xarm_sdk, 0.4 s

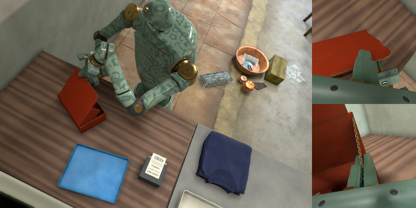R 553 -112 129, 100 -4 -3, -4 -100 -5, 3. L 529 -47 281, 54 -27 -79, -45 -89 0, 0. Base. Camera 746 609 1226, -41 -30 -86, -80 58 18
right.set_servo_cartesian([552.8, -111.7, 128.8, -123.7, -86.6, -58.6])
right.set_gripper_position(20)
left.set_servo_cartesian([529.2, -47.3, 280.6, 179.8, -37.5, -26.5])
left.set_gripper_position(0)
base.move(0.0, 0.0, 0.0)

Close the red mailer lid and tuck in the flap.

right.set_servo_cartesian([552.9, -112.2, 126.5, -137.9, -86.4, -44.8])
right.set_gripper_position(41)
left.set_servo_cartesian([516.4, -47.9, 266.9, 179.8, -37.5, -26.4])
left.set_gripper_position(30)
base.move(-0.1, 0.0, 0.0)
